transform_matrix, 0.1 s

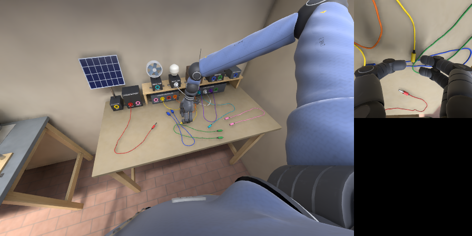R 662 -216 901, -6 18 -98, -100 -2 5, 29, tips 0 -26 159, 15 25 161, -15 25 160. Base. Head -15 49. Camera 132 -28 1561, 63 -16 -76, -26 -97 0
matrix: 0.010 -0.998 -0.056 0.662 -0.983 -0.020 0.182 -0.216 -0.183 0.053 -0.982 0.901; gripper: 0.029; thumb: 0.000 -0.026 0.159; index: 0.015 0.025 0.161; middle: -0.015 0.025 0.160
base: 0.000 0.000 0.000
head: -0.260 0.856

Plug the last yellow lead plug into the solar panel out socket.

matrix: 0.008 -0.998 -0.055 0.660 -0.984 -0.018 0.177 -0.220 -0.178 0.053 -0.983 0.894; thumb: 0.000 -0.027 0.159; middle: -0.015 0.025 0.161
